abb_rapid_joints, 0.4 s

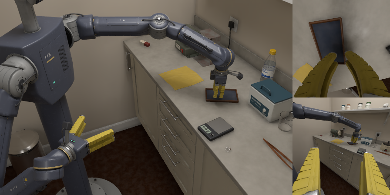R joints -3 42 19 132 -83 78 -65, 393 -249 1132, 28 96 -7, 96 -28 -3, 110. L joints 91 20 -119 43 131 -90 -123, 783 323 934, -2 16 -99, 15 -98 -16, 23. Camera 824 -947 1854, -26 76 -60, 96 29 -5
T_ROB_R: MoveAbsJ [-3.3,42.2,19.4,131.5,-82.9,77.5,-64.8], vmax, fine, tool0;
T_ROB_R: g_MoveTo 110.1;
T_ROB_L: MoveAbsJ [91.0,20.0,-119.4,42.5,131.3,-90.4,-123.4], vmax, fine, tool0;
T_ROB_L: g_MoveTo 22.6;

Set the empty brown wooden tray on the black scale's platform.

T_ROB_L: MoveAbsJ [89.0,19.3,-118.8,41.0,130.0,-89.1,-124.3], vmax, fine, tool0;
T_ROB_L: g_MoveTo 21.6;
